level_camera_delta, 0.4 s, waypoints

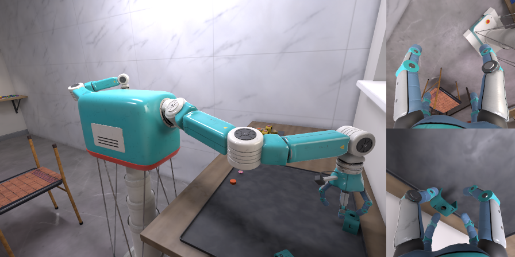R 428 441 494, 4 100 -3, 60 0 80, 65, tips 0 -39 123, 39 0 123, 0 39 123, -39 0 123. L -465 321 1364, 0 100 0, 87 0 -50, 126, tips 0 73 123, 73 0 123, 0 -73 123, -73 0 123. Base. Camera 509, -2 33 94, 100 5 0

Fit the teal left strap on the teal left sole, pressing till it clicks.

R522522487487500477499t500501500i500500500m500500500r500500500 L500500500 B500500500
